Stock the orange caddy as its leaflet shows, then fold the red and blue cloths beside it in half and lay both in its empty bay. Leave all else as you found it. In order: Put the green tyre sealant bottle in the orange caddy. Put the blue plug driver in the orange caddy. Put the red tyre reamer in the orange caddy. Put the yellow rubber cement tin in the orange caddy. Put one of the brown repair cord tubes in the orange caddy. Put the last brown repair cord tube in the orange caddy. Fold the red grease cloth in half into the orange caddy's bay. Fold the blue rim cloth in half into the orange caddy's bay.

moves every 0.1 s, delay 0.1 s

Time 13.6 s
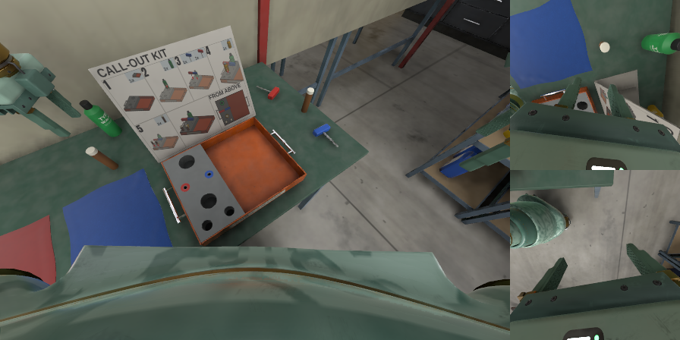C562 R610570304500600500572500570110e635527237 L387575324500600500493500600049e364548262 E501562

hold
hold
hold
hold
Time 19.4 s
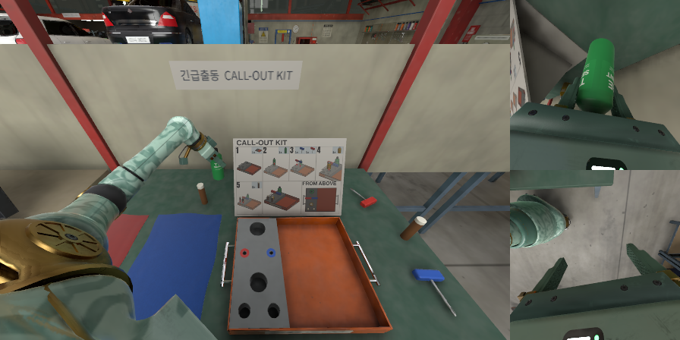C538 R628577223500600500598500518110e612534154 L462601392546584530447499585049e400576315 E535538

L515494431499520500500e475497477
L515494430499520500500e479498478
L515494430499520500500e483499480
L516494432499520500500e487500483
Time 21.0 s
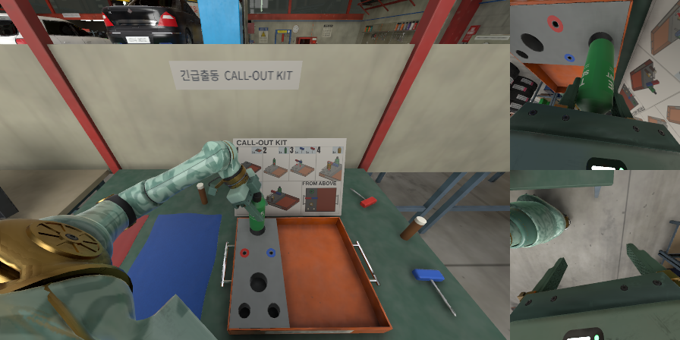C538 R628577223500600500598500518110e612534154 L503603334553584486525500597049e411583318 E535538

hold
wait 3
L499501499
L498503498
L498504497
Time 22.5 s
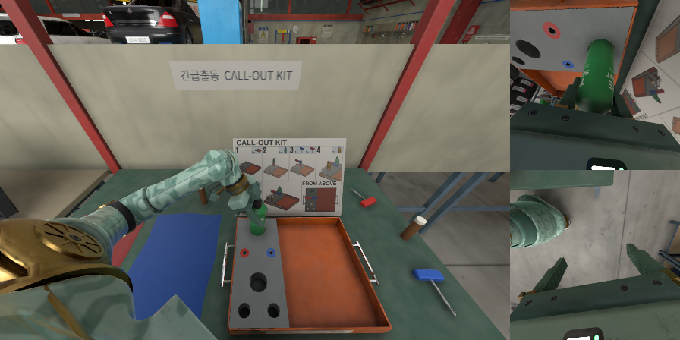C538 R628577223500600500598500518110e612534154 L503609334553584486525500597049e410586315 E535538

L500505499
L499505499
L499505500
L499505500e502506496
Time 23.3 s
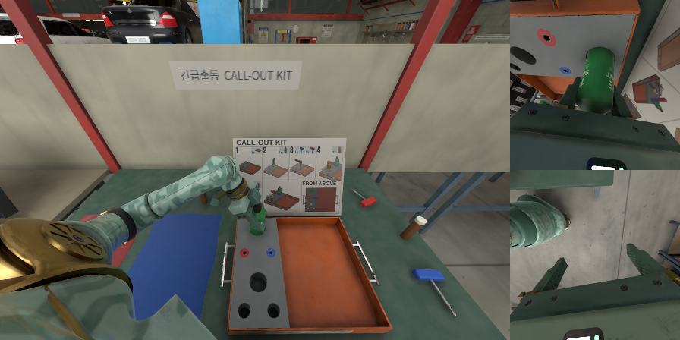C538 R628577223500600500598500518110e612534154 L503614333553584486525500597049e411589312 E535538

L499505500
L500503500
L500501499
hold
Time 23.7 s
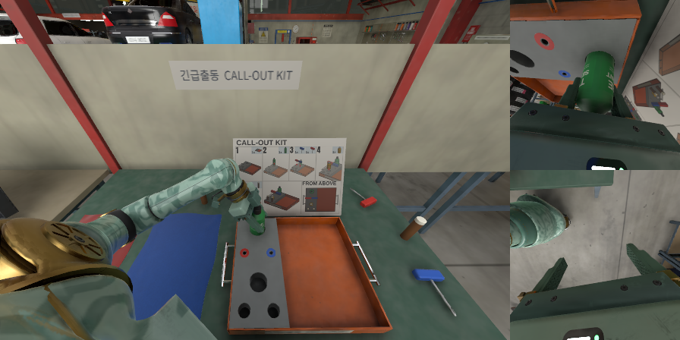C538 R628577223500600500598500518110e612534154 L503615334553584486525500597049e411590312 E535538

hold
L500499500
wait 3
L500500500500500500517
hold
hold
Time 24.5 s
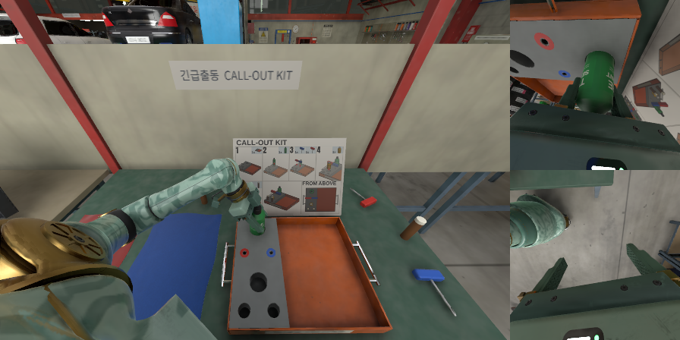C538 R628577223500600500598500518110e612534154 L503615334553584486525500597063e411590312 E535538

hold
L499498499
L496495500
L492488502
L484476504
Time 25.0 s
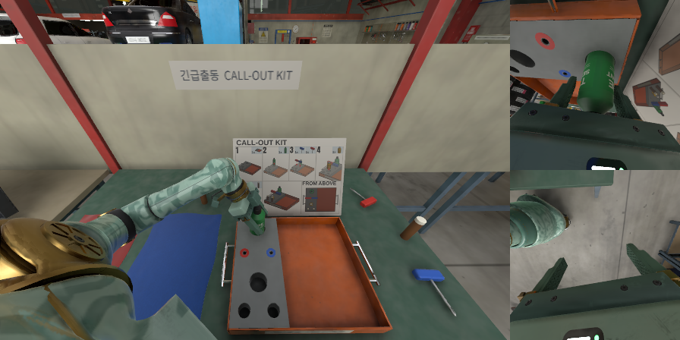C538 R628577223500600500598500518110e612534154 L502614334553584486525500597066e409588313 E535538

L479464505
L478455503e479468510
L481450499500500500500e483466511
L489448494e488466513
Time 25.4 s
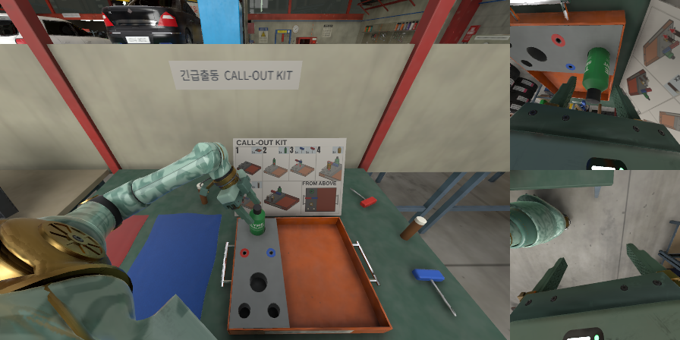C538 R628577223500600500598500518110e612534154 L494599335553584486525500597066e401575317 E535538

L496452490e494468514
L499465491e500478511
L499477494
L500489496
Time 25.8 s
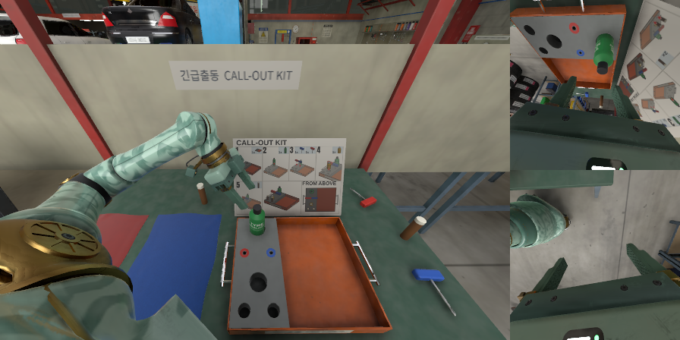C538 R628577223500600500598500518110e612534154 L492582332552584487525500597066e400565321 E535538

hold
L500500500
hold
B500499501
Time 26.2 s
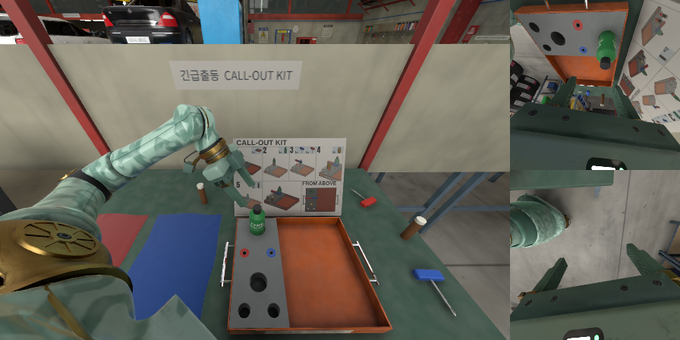C538 R628577223500600500598500518110e612534154 L492580331552584486525500597066e400565321 E535538

B499496507
B499491516
B498484527
B498478538
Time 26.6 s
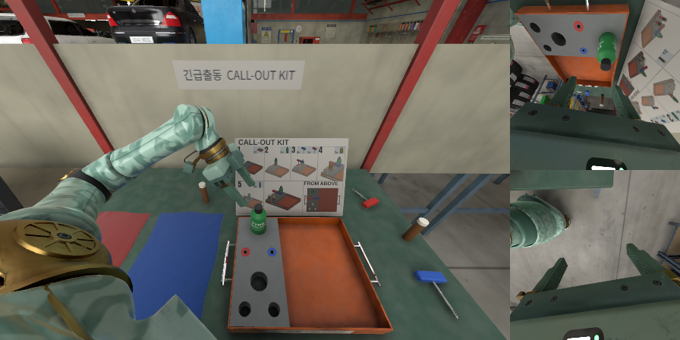C538 R628577223500600500598500518110e614534155 L492580331553584486525500597066e400565320 E535538

B497472548
B497467556
B496462565
B496459572
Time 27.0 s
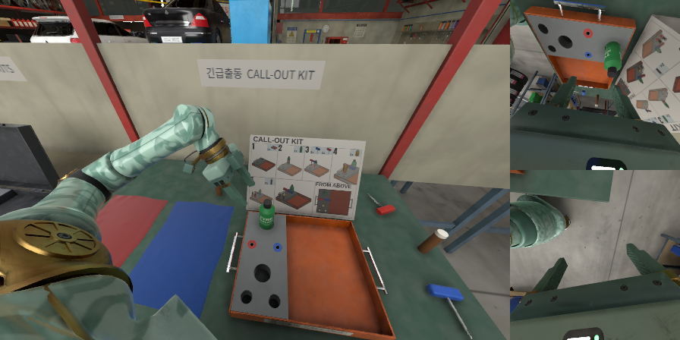C538 R628577223500600500598500518110e615534156 L492580331553584486525500597066e399565318 E535538

B496456576
B497453580
B497451583
B497451584
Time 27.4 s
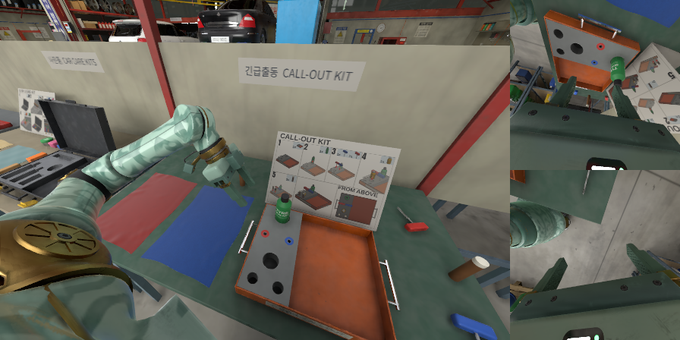C538 R628577223500600500598500518110e616534156 L492580332553584486525500597066e399565317 E535538

B496451584
B496453581
B496455577
B497457573
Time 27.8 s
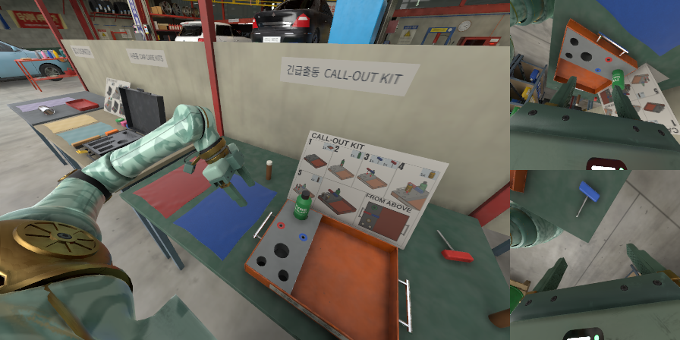C538 R628577223500600500598500518110e615534156 L492580332553584486525500597066e399565318 E535538

B497461566
B497466559
B497471550
B497476541
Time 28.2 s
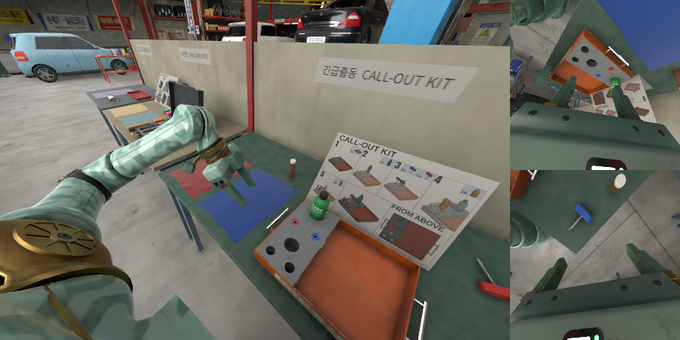C538 R628577223500600500598500518110e614534155 L492580332552584486525500597066e399565319 E535538

B498482531
B498488520
hold
hold
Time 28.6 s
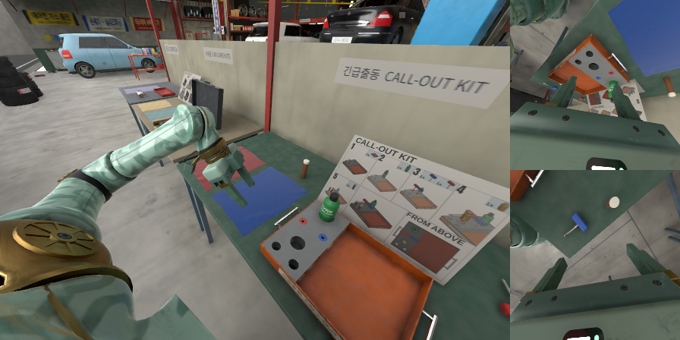C538 R628577223500600500598500518110e612534154 L492580331552584486525500597066e400565321 E535538

hold
hold
hold
hold
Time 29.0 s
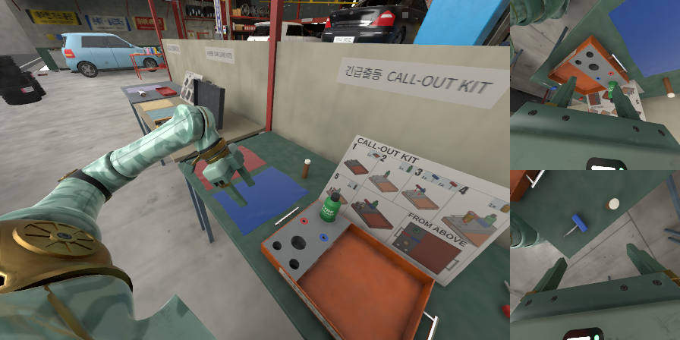C538 R628577223500600500598500518110e612534154 L492580331552584486525500597066e400565321 E535538

hold
E499500
E485500
E458500
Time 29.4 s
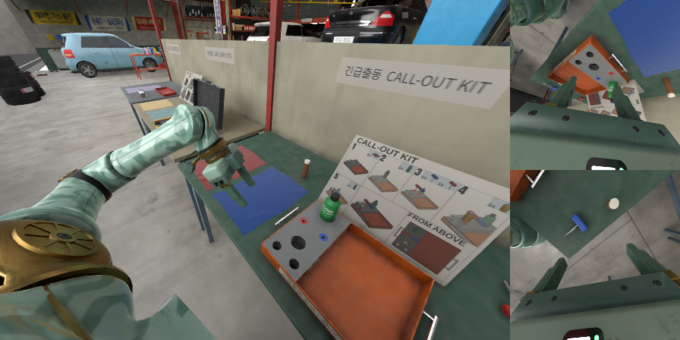C538 R628577225500600500598500519110e613534155 L491580331553584487524500597066e399565320 E534538

E423500
E391500
E368500
E361500
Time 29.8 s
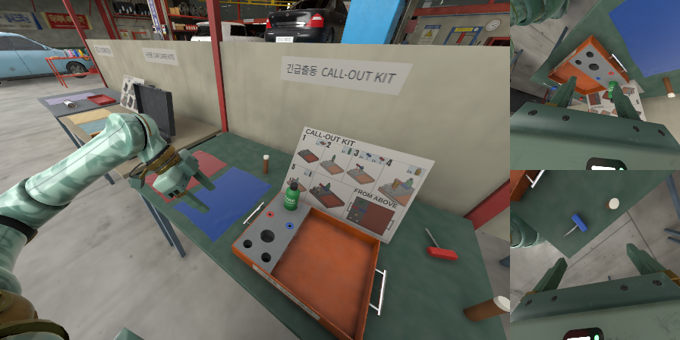C538 R620577274500600500584500555110e632534204 L453580322554584507486500599066e372565278 E512538

E368500
E391500
E425500
hold
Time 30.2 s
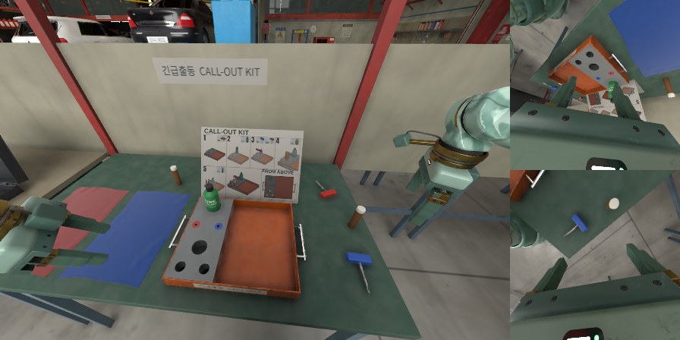C538 R584577328500600500548500588110e628534272 L415580291544584532441500581066e365565213 E484538

hold
hold
hold
hold
hold
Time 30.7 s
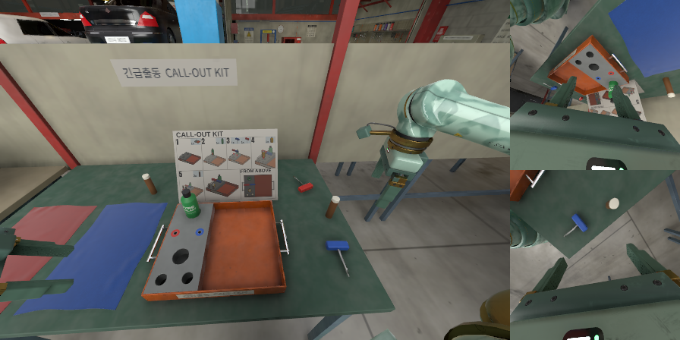C538 R578577333500600500542500591110e625534280 L411580286542584535436500577066e366565205 E480538

R500501499500501500460 L499499499500501500484
R499506499499505498500 L492497497498504502500
R497513498497510495500 L481494494496508505500
R494526497494519490500 L464490490493515511500
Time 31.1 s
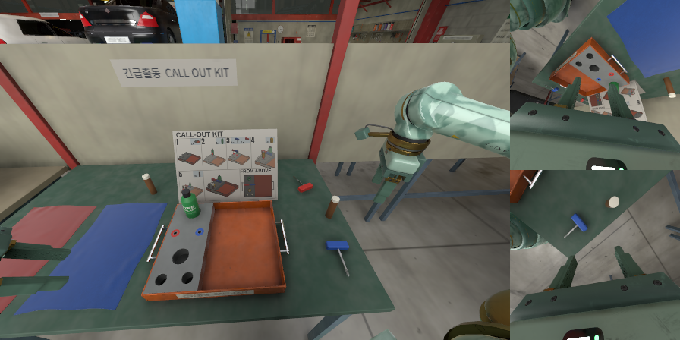C538 R578579333503600498549500587070e624537282 L408579285541586530441500580050e365562206 E480538

R491537496491527487500 L448488486491521516500
R489543495488532486500e478532532 L438491484491525519500
R488545493485534486500e478519530 L434498483492527521500e496478505
R488545492483535487500e479513526 L435508484493527522500e497481498
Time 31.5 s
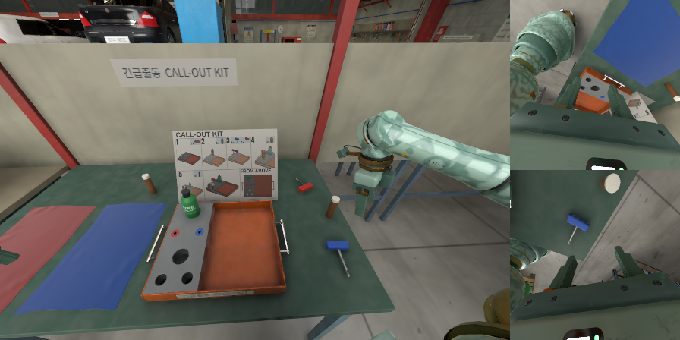C538 R574596330516596476581501559070e617550294 L384576279524597508471499596050e363552208 E480538

R488545491482535490500e480514522 L439514485495525521500e498486492
R488544492482534493500e482517517 L453513489497519516500e500494491
R488541493483531495500 L469509492499512511500
R490531494487524498500 L485504496500506506500
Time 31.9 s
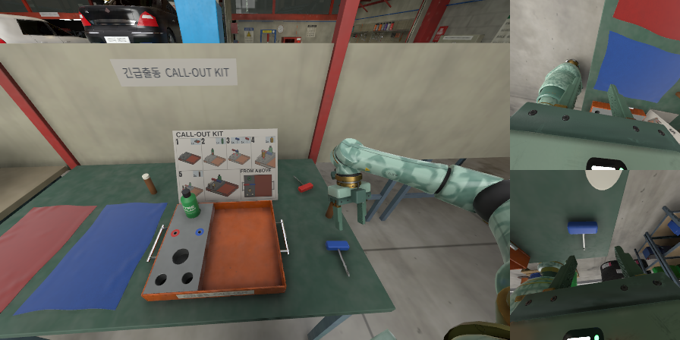C538 R569615328507583445599500513070e608557302 L364581274503600500498500600050e362549205 E480538

R494520496492515499500 L495501498500502503500
R497509498496507500500
L500500500
hold
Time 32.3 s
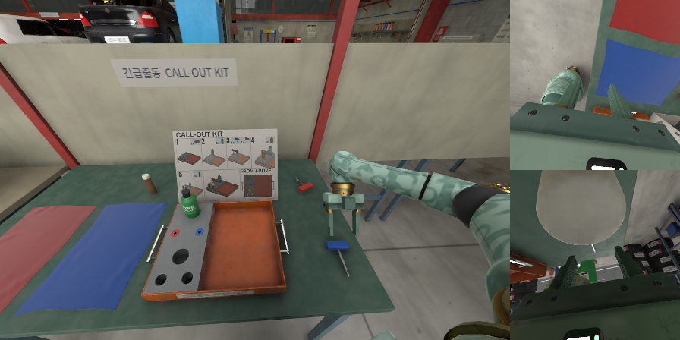C538 R567620327500578438600500499070e606560303 L363581274500600500500500600050e362549205 E480538

hold
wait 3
R501499499
hold
hold
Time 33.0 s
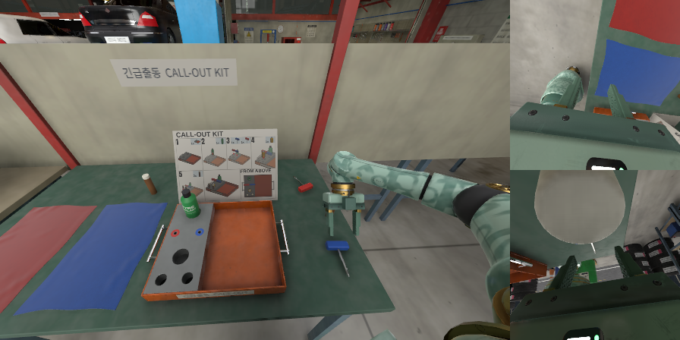C538 R567620327500579438600500499070e606560303 L363581274500600500500500600050e362549205 E480538

hold
R498506493500501500482
R496513485500501500464
R495520479500501500500
R496523478
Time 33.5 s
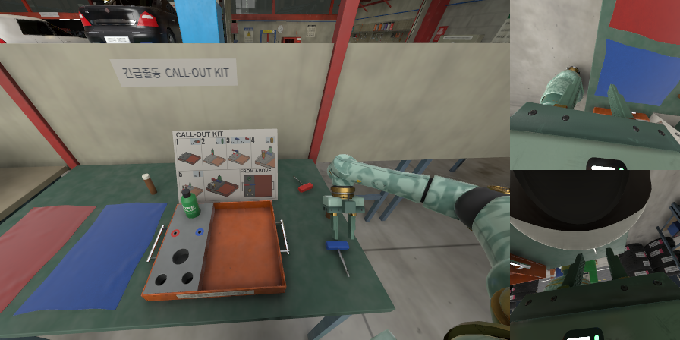C538 R566624323500579438600500499034e608562301 L363581274500600500500500600050e362549205 E480538

R498521481500501501500
R499515487
R499509492
R500506495
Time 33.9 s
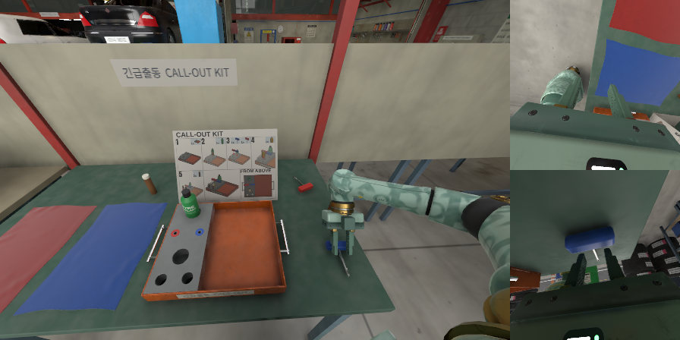C538 R565632316499579438600500498034e609564298 L363581274500600500500500600050e362549205 E480538

R500504496
R500503497500500500466
hold
hold
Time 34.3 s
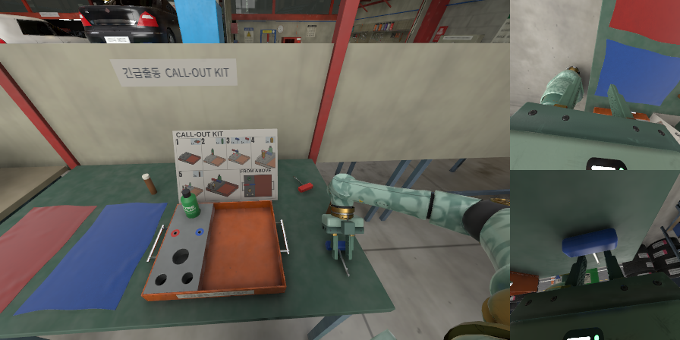C538 R565633315498579438600500498006e609565298 L363581274500600500500500600050e362549205 E480538

hold
R500498500
R500493500
R500485500
R499473500501500500500
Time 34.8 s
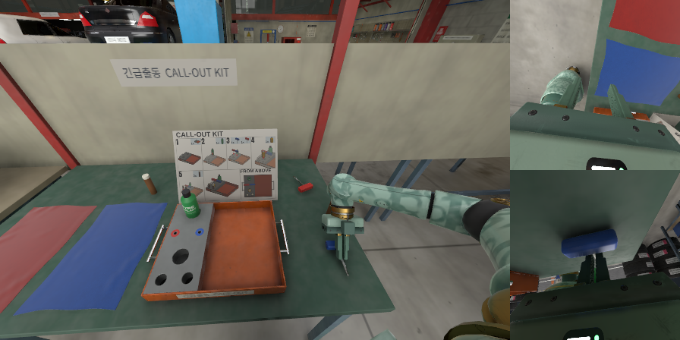C538 R565632315498579438600500497005e610563298 L363581274500600500500500600050e362549205 E480538

R495464500503500500500
R482465502507500500500
R467473504512499499500
R452483506518499500500
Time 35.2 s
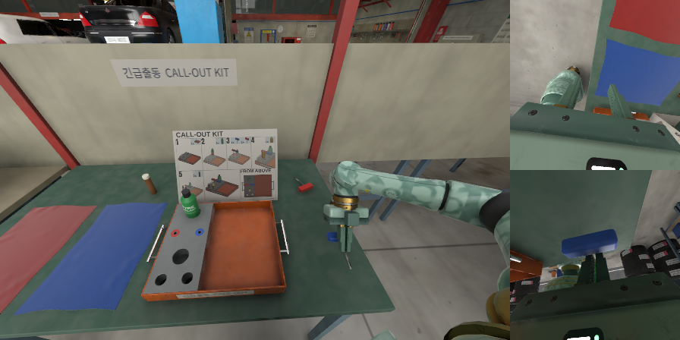C538 R560619315499583445600500498005e611558299 L363581274500600500500500600050e362549205 E480538

R442489507523499500500
R436491508526499501500
R435491508526499501500e464517525
R435491508526499502500e456517526
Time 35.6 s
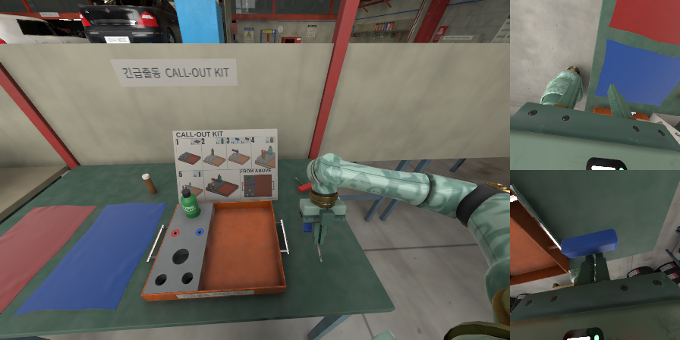C538 R536614319501597474600499500005e600563308 L363581274500600500500500600050e362549205 E480538

R435490508526499502500e449513528
R435489508526499501500e442508528
R435488508526499501500e436504525
R434487509526499502500e432500521
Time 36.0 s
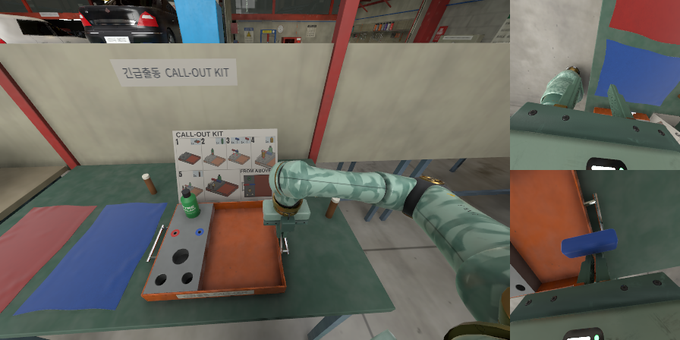C538 R509610322501600510600499501005e576566319 L363581274500600500500500600050e362549205 E480538

R435487509526498502500e430496516
R436485510526498501500e429493509
R435483511527498501500e429491502
R436482511527498502500e432492495
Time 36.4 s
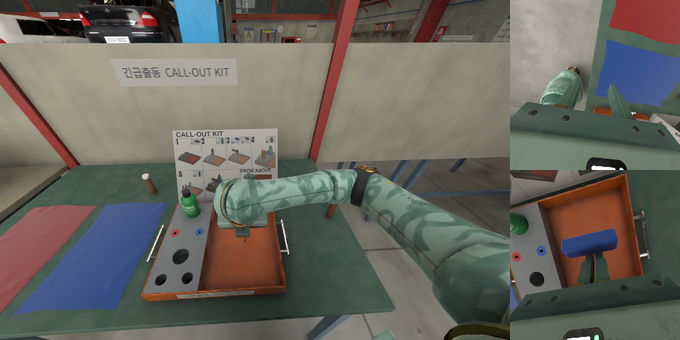C538 R483605326500589545600499503005e547563323 L363581274500600500500500600050e362549205 E480538

R437483511526498502500e436496489
R443487510524498502500
R452494508520498502500
R469508505514499501500
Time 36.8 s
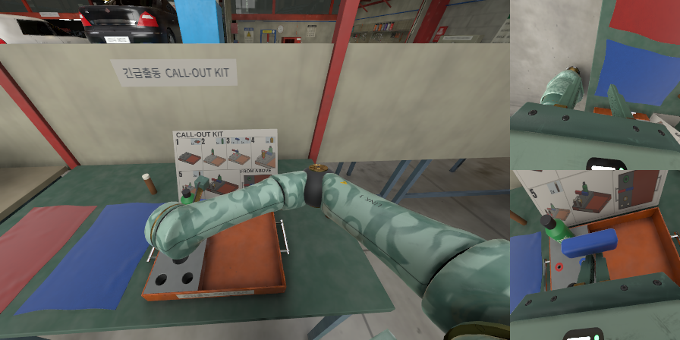C538 R458599331497569573600500504005e524562318 L363581274500600500500500600050e362549205 E480538

R485520502507499501500
R495522501
R500516500
R501508500
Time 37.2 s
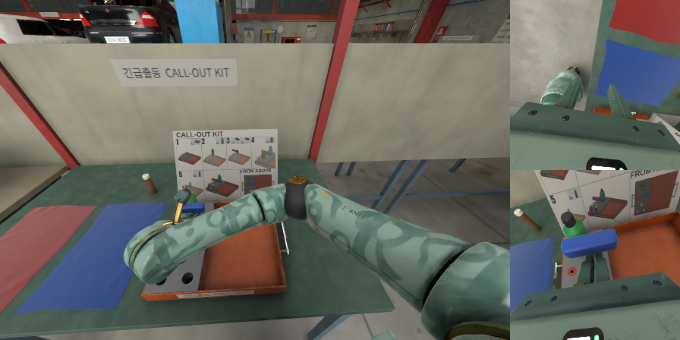C538 R452606332496562579600500505005e521567315 L363581274500600500500500600050e362549205 E480538

R501503500
hold
hold
hold
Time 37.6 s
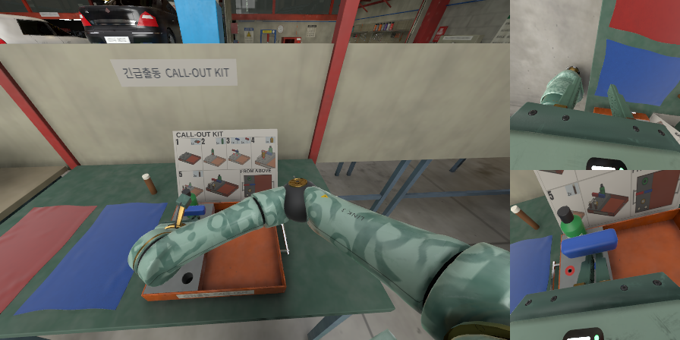C538 R452607332495562578600500506005e521567315 L363581274500600500500500600050e362549205 E480538

R500502500
R500504500
R500505500
R500505501
R500505501
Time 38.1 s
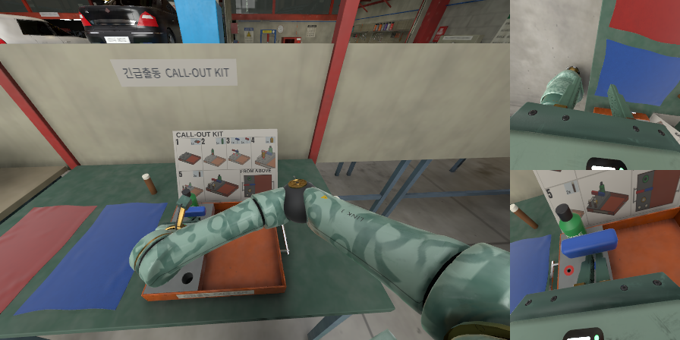C538 R452609333496562578600500506005e521568314 L363581274500600500500500600050e362549205 E480538

R499506501
R499505500
R500505500
R500505500
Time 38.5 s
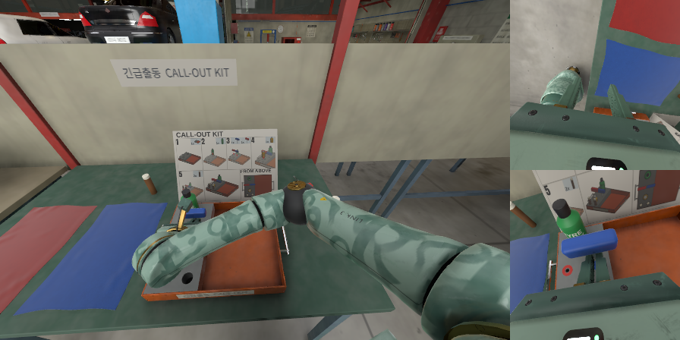C538 R451612333496562578600500506005e521569314 L363581274500600500500500600050e362549205 E480538

R500505500
R500505499
R501508499
R501510499
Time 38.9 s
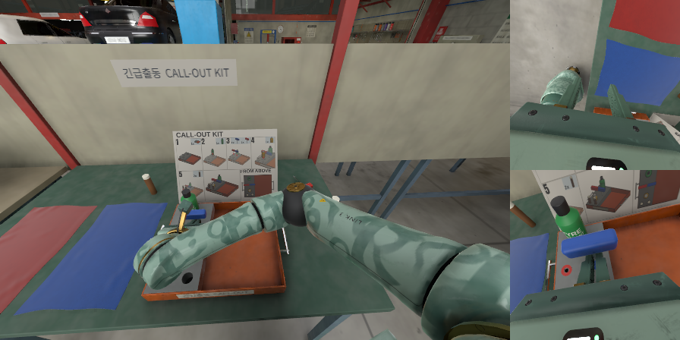C538 R451613334496561579600500506005e520569314 L363581274500600500500500600050e362549205 E480538

R500500500499500500500
hold
hold
hold
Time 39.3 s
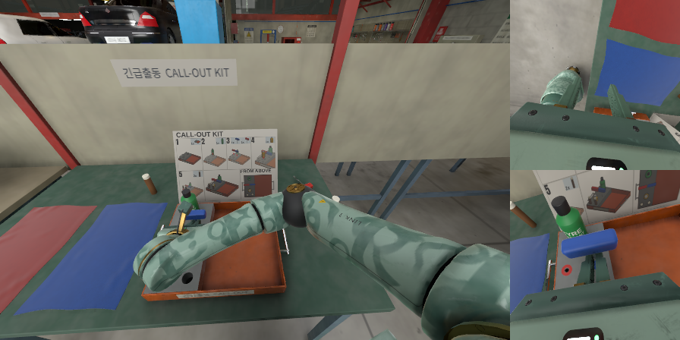C538 R451613333495561579600500506005e521569313 L363582274500600500500500600050e362549205 E480538

hold
hold
R501500500499500499500
R501499499
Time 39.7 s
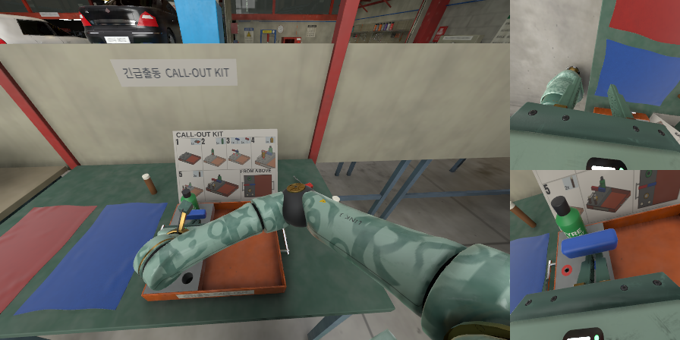C538 R451613333496561579600500506005e520569313 L363581274500600500500500600050e362549205 E480538

R501498500
R501498501
R501500502
R501502501
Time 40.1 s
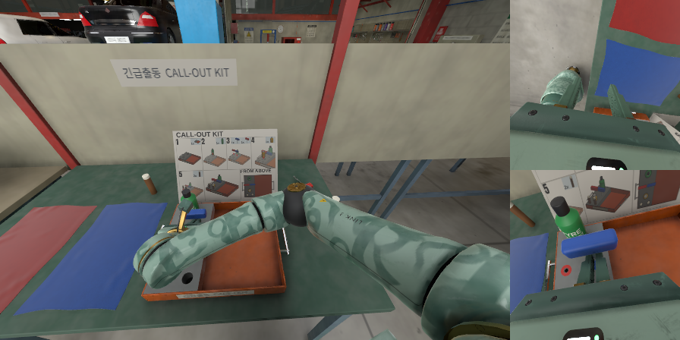C538 R451613334496562579600500506005e521569314 L363581274500600500500500600050e362549205 E480538

R500504500
R500506498
R500508497
R501511497
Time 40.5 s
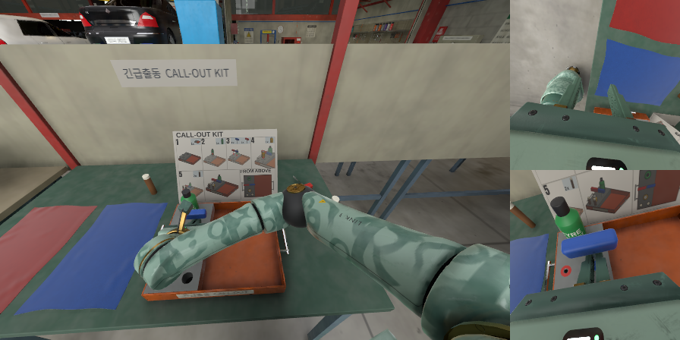C538 R451613334496559580600499505005e520570313 L363581274500600500500500600050e362549205 E480538

R500500499498500500500
R500500500
hold
hold
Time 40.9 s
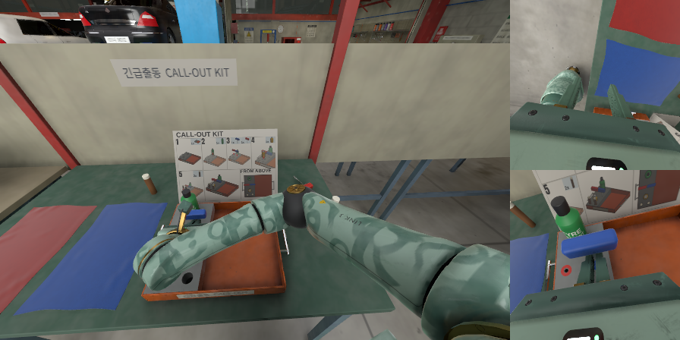C538 R451613333496561579600500505005e521570313 L363581274500600500500500600050e362549205 E480538

hold
hold
R501500499499500500500
R501499498
R501498497
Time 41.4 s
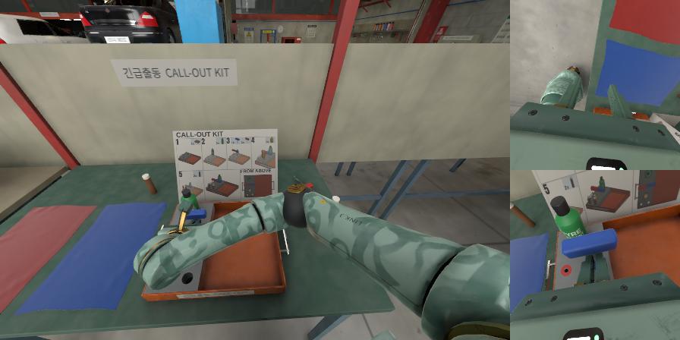C538 R452613333496561579600500505005e521570313 L363581274500600500500500600050e362549205 E480538

R500498497
R500500497
R500503498
R500505500
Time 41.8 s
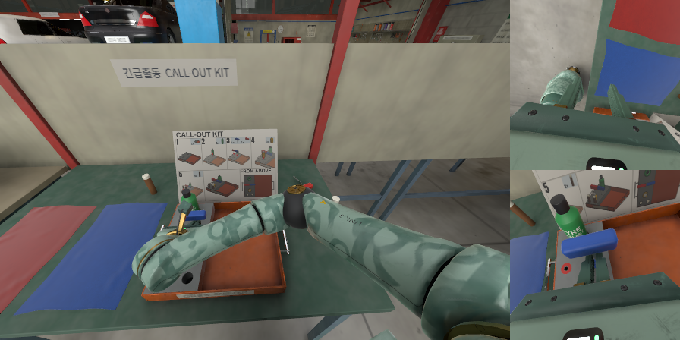C538 R451613332496562579600500505005e521571313 L363581274500600500500500600050e362549205 E480538

R500505501
R500505501
R500505501
R501505500
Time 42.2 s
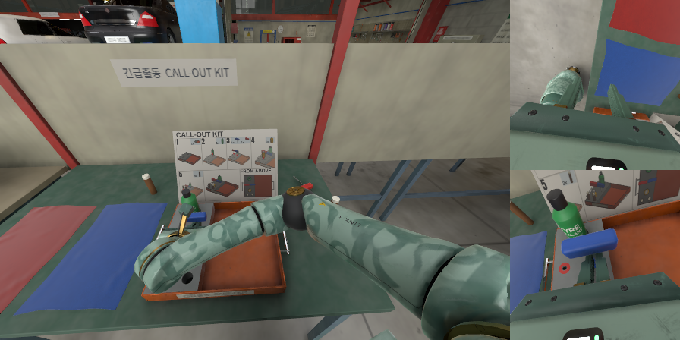C538 R451615333496561579600500505005e521571312 L363581274500600500500500600050e362549205 E480538

R501505500
R501506500
R500506499
R500505499
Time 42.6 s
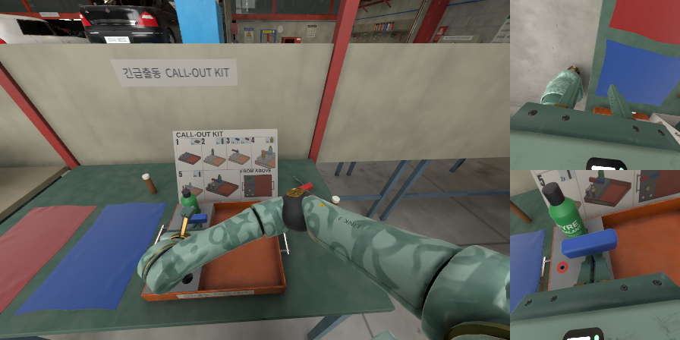C538 R451618333496561579600500505005e521572312 L363581274500600500500500600050e362549205 E480538

R500505499
R500505500
R501505500
R501505500
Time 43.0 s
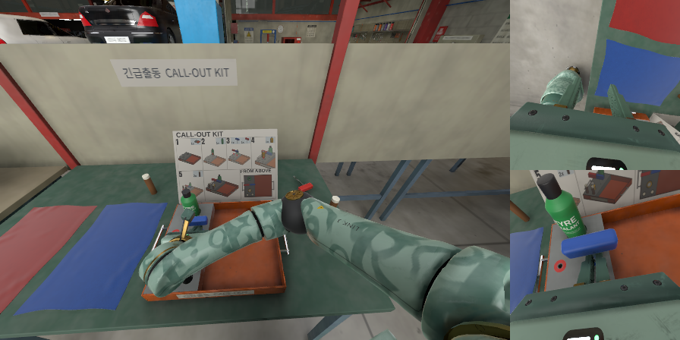C538 R451620333496561579600500505005e520573311 L363581274500600500500500600050e362549205 E480538

R500506499
R500505499
hold
hold
